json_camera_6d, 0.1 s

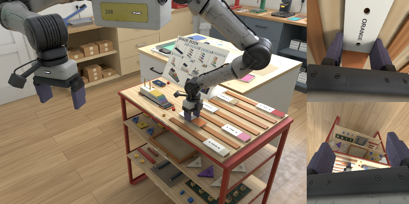R -235 -8 655, 3 86 51, -94 -15 31, 94. L 196 74 1288, 2 86 51, 79 -32 52, 49. Base. Camera 757, -3 -86 -51
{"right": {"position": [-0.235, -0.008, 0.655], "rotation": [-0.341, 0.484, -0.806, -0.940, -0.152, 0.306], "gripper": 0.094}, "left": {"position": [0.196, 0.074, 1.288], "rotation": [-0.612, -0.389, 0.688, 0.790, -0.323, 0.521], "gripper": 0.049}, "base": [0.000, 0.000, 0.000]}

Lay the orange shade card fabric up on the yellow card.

{"right": {"position": [-0.235, -0.008, 0.655], "rotation": [-0.341, 0.484, -0.806, -0.940, -0.152, 0.306], "gripper": 0.094}, "left": {"position": [0.188, 0.051, 1.286], "rotation": [-0.612, -0.389, 0.688, 0.790, -0.323, 0.521], "gripper": 0.040}, "base": [0.000, 0.000, 0.000]}
